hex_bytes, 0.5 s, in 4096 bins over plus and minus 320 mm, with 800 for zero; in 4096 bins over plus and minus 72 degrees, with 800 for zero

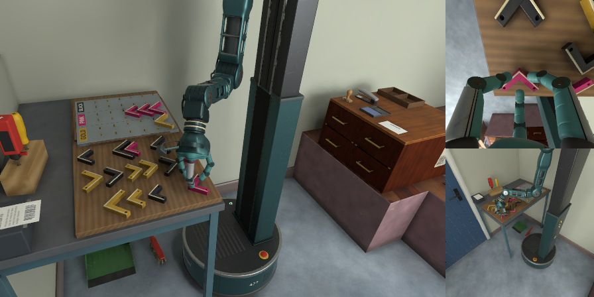R -52 569 698, 0 100 0, 11 0 99, 33, tips 0 -24 152, 21 12 152, -22 13 152. Base. Camera 1487, 4 55 84, 100 -6 0

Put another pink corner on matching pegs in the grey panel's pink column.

8097F384980080080ECF78008167FF7EF7F88008137F47FE800800800
